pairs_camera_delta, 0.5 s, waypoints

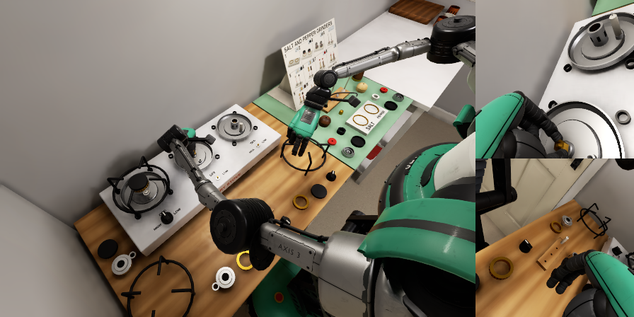R 212 -39 781, -1 59 81, -51 70 -51, 40, tips 15 19 125, 24 74 126, 7 75 126, -10 40 66, -21 39 59. L -165 -28 861, 0 57 82, 0 82 -57, 2, tips 15 -34 123, 16 -57 125, 6 -45 63, -10 -44 56, -22 -42 51. Base. Camera 790, 2 -59 -81

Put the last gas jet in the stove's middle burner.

R: position x=+0 y=-1 z=+1 grip=+1 thumb thumb_x=+0 thumb_y=+0 thumb_z=+0 index index_x=+0 index_y=+0 index_z=+0 middle middle_x=+0 middle_y=+0 middle_z=+0 ring ring_x=+0 ring_y=+0 ring_z=-1 little little_x=+0 little_y=+0 little_z=-1 | L: position x=+1 y=+0 z=+2 rotation rx=-0.1 ry=+0.1 rz=+0.1 grip=+3 thumb thumb_x=+0 thumb_y=+1 thumb_z=+0 index index_x=+0 index_y=-2 index_z=+0 middle middle_x=+0 middle_y=+1 middle_z=+1 ring ring_x=+0 ring_y=+1 ring_z=+0 little little_x=+1 little_y=+1 little_z=+1 | base forward=+0 left=+0 turn_left=+0.0
